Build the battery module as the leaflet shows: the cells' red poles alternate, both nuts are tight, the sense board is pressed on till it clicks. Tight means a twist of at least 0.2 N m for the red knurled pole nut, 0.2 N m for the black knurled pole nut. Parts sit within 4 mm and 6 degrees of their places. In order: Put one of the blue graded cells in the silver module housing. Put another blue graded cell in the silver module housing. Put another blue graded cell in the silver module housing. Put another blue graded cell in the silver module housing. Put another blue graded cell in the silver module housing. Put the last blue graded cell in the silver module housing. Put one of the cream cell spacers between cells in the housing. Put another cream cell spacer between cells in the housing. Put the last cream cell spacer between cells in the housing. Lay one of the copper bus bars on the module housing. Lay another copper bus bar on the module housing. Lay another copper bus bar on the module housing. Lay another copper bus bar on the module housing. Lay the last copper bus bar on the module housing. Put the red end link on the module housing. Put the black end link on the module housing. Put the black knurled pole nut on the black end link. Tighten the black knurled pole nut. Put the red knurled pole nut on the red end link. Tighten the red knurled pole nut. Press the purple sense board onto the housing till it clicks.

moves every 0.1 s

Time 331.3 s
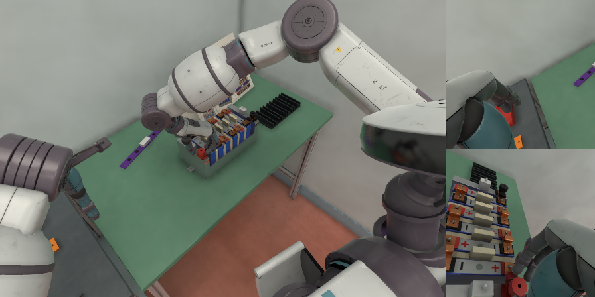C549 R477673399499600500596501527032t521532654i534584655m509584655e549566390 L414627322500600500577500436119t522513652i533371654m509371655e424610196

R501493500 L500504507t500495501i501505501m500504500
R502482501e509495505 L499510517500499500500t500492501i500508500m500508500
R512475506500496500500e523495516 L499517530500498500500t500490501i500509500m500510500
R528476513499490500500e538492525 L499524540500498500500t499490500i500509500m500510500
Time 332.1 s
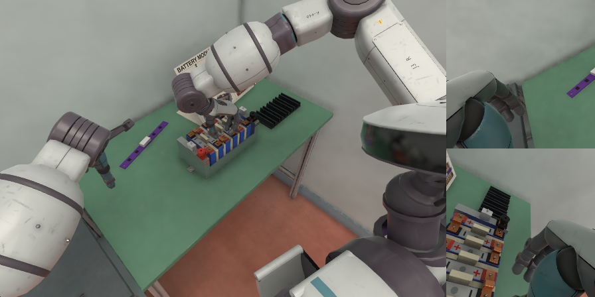C549 R500659409499600500585501552031t521532654i534584655m509584655e574557402 L413643351500600499580499440074t521490653i533395655m509394654e416599218

R548486521500483499500e554478510 L498529548501498500500t500490500i500511500m500510500
R548486521500483499500e556481509 L498529549501498501500t500490500i500510500m500510500
R549487521500483499500e563489512 L499529549501497501500t500491500i500511500m500511500
R549487522500483500500e569502516 L499529550501497501500t500491500i500505500m500505500
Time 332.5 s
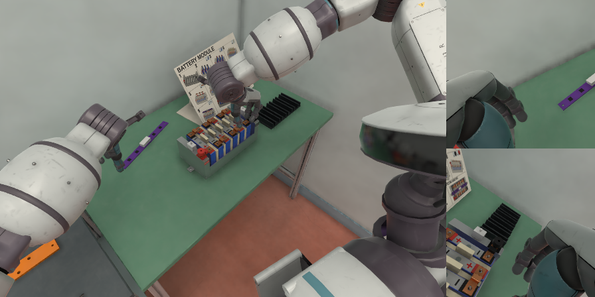C549 R520653417500600500570500572031t521532654i534584655m509584655e598549406 L413656371501600499582499443049t521478653i533409655m509408654e412594239

R549488522499484500500e573510516 L499529549501497500500t500498500i500505500m500505500
R549487522500484500500e576517514 L499528549501497501500t500497500m500503500
R548487521500483500500e576515507 L498528548i500502500m500501500
R548487520500483500500e575509498 L498529549501498501500t501490498i500505499m500504499
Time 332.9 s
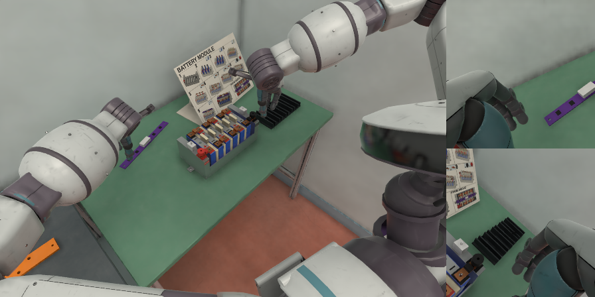C549 R540648427500600500550500586031t521532654i534584655m509584655e630555412 L412668391500600499584499446042t521474653i533412655m509411654e411594261

R548486521500483500500e574506491 L498528549501497500500t500498500i501500500m500501500
R549487521500484500500e575509487 L499528548501497500500t500496500i500502500m500503500
R549487521500484500500e575515484 L499528549501497501500t500503501i500498501m500499501
R549487521500483500500e575519480 L499529549501497501500t500502500i500498500m500499500
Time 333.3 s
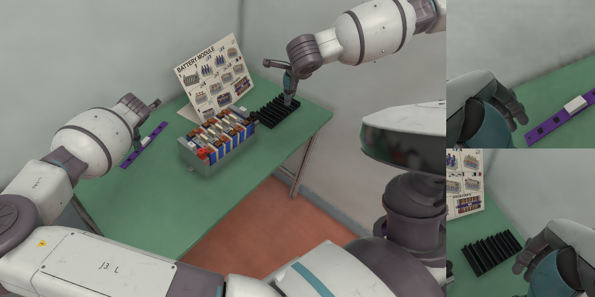C549 R560642435500600500528500596031t521532654i534584655m509584655e660558407 L411680411501600499586499449037t522470653i534413655m509412655e414597283

R547487521500483500500e574533480 L498529549i500498500
R545488520500484501500e571550481 L498528549501497501500
R539492517500487501500e557554484 L498529548
R529492514500490500500e540542487 L498526547501497501500
